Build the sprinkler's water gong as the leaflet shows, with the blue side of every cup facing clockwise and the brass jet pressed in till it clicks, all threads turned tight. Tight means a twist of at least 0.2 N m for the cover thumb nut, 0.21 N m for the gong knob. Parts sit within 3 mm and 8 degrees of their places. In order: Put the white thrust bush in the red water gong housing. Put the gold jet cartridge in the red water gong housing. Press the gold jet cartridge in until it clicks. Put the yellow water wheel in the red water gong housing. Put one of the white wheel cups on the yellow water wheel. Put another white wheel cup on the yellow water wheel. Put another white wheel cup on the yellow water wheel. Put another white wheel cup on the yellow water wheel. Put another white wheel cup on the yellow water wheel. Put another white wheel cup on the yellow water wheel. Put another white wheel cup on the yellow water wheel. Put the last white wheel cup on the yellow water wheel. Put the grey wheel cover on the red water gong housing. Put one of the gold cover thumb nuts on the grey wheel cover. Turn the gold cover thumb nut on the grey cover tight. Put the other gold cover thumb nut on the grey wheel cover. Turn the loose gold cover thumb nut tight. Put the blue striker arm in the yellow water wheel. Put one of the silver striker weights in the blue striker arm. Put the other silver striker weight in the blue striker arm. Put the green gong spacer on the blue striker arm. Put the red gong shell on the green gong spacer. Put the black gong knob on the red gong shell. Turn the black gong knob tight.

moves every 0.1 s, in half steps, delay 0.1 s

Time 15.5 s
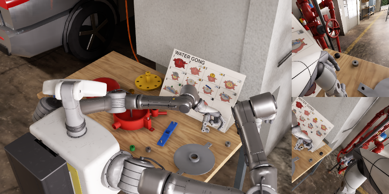C538 R606746507500600500552500585103t509490633i525612635m506613635r489613631e577723402 L575807569508594467403500477026t515478622i517420623m506453580r489457571e457767582

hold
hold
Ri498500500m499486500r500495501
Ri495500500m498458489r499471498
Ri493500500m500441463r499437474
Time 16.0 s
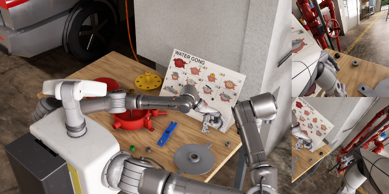C538 R606746507500600500552500585101t509490633i524612635m506602635r489609632e577723402 L575807569508594467403500477026t515478622i517420623m506453580r489457571e457768582

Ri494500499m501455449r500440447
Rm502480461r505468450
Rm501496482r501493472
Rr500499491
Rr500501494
